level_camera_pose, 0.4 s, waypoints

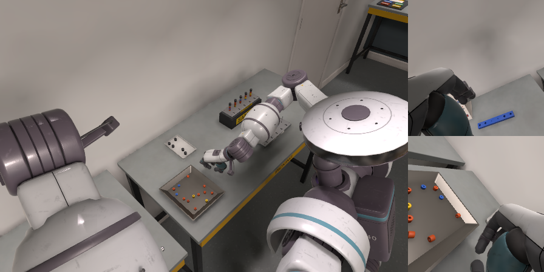R 23 1078 879, 1 98 19, -90 -7 43, 4, tips 24 41 133, 26 76 135, 9 54 93. L -281 455 304, 0 100 0, 83 0 -56, 119, tips 21 14 152, 30 -130 154, 6 -130 154. Base. Camera 1130, -1 70 72, 100 2 0
R506770470501598519410493543004t500500500i500500500m500500500 L430614326500600500583500444119t500500500i500500500m500500500 B500500500

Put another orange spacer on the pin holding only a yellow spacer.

R488776442491600503407490535004
